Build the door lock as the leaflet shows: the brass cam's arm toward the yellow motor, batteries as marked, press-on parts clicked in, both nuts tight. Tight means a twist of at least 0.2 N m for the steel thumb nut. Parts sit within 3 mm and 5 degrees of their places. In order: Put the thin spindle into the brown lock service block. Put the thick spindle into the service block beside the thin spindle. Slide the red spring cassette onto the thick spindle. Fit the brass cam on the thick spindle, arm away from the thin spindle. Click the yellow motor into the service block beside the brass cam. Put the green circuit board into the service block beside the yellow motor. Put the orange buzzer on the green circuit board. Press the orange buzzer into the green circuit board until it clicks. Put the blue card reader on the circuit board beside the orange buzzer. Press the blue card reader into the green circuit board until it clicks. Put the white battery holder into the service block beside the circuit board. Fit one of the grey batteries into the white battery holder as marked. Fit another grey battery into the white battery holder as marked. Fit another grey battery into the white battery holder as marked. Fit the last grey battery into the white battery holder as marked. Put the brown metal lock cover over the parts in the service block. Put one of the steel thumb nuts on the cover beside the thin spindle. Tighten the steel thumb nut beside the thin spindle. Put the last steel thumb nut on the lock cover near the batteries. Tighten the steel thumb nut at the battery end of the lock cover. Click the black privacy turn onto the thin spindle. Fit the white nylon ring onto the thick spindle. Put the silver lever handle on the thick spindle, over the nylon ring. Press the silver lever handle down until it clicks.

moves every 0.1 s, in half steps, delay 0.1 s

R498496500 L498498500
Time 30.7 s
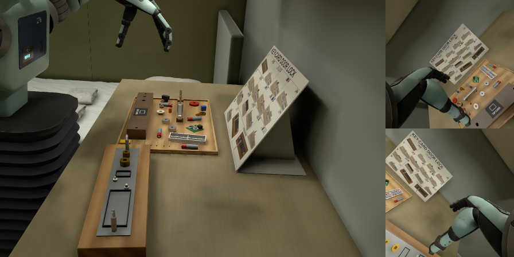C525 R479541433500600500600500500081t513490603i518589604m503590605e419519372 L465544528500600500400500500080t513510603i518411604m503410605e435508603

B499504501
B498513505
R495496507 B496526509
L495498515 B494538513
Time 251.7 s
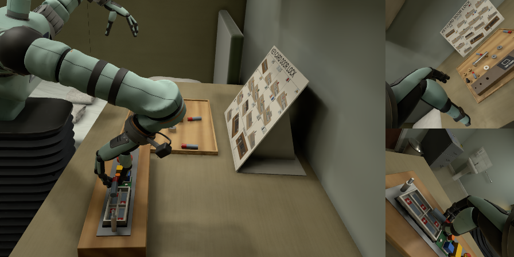C525 R468607402499599515401500488009t513529605i520550606m505550605e424544415 L440562575500600500401500488080t513510603i518411604m503410605e398516645

R498510501
hold
R496498501
Rt502514496i499496499
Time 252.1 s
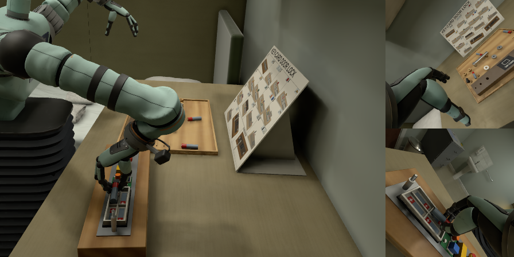C525 R468609402499599515401501489009t513528605i520550605m505550605e424545415 L440562575500600500401500488080t513510603i518411604m503410605e398516645

hold
hold
hold
hold
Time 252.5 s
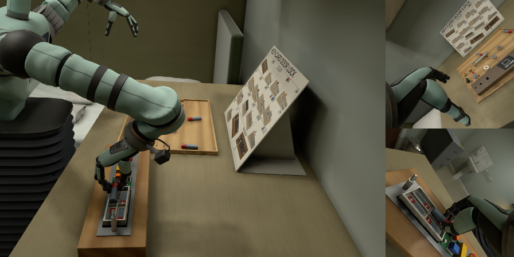C525 R468609402499599515401501489009t513529605i520550606m505550605e424545415 L440562575500600500401500488080t513510603i518411604m503410605e398516645

Ri500497499
hold
hold
hold
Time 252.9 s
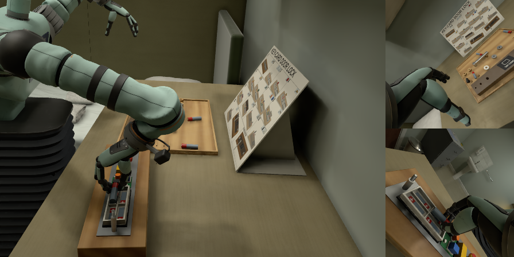C525 R468609402499599515401501489009t513529605i521551606m506550605e424545415 L440562575500600500401500488080t513510603i518411604m503410605e398516645

Rt501507498i500498499m500496498
Rt499500500i499500500m500499500
Rt500499500i500501500m500501500
Rt500499500i500502500m500502500
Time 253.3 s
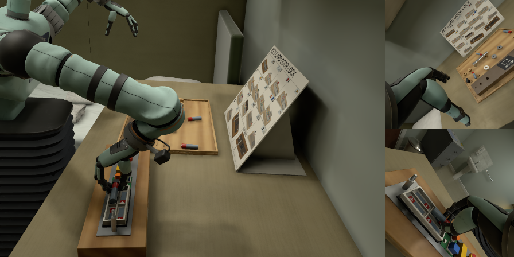C525 R468609402499599515401501489012t513527605i520551605m506551606e424545415 L440562575500600500401500488080t513510603i518411604m503410605e398516645

Rt500499499i500503500m500503499
Rt500498500i500504501m500503500
Rt500495499i500507500m500504500
Rt500496500i500507500
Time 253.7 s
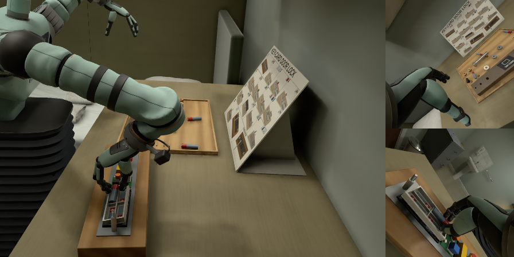C525 R468610402499599515401501489018t513524605i520555605m506554605e424545415 L440562575500600500401500488080t513510603i518411604m503410605e398516645

Rt500498500i500504500
Ri500499500
R497490503496500499500
R497478503489500497500
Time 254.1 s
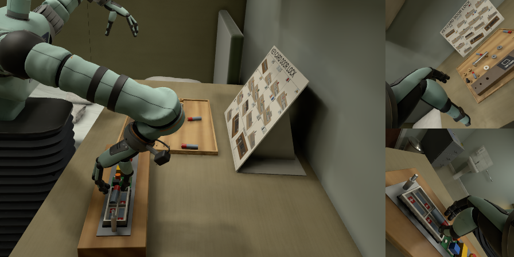C525 R468609402499599514401501488022t513522605i520557605m506556605e423544414 L440562575500600500401500488080t513510603i518411604m503410605e398516645

R497472505482500497500
R497476505480500498500
R497484503485500499500
R499490503
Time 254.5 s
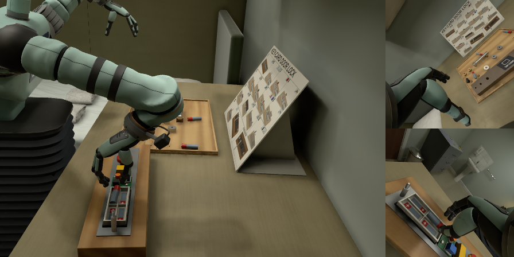C525 R468605402501600501401501488021t513522605i520556605m506556605e421542414 L440562575500600500401500488080t513510603i518411604m503410605e398516645

hold
hold
hold
hold
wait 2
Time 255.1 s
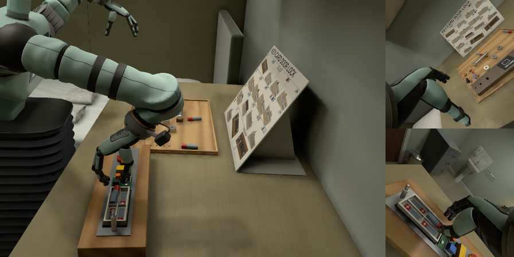C525 R468605402501600501401501488021t513522605i520556605m506556605e422542414 L440562575500600500401500488080t513510603i518411604m503410605e398516645

R510496499498508501500
R522498497498516501500
R518508498500512500500
R508518499500506500500
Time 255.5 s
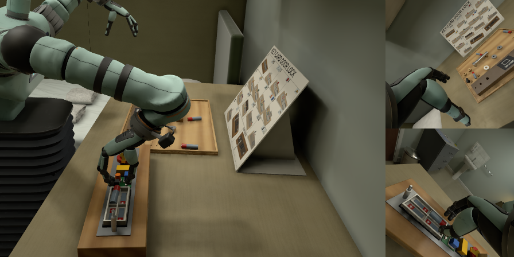C525 R472606402500600500400500496021t513522605i520556605m506556605e426544417 L440562575500600500401500488080t513510603i518411604m503410605e398516645

R501514502
R497508503
R496506501
R499508503
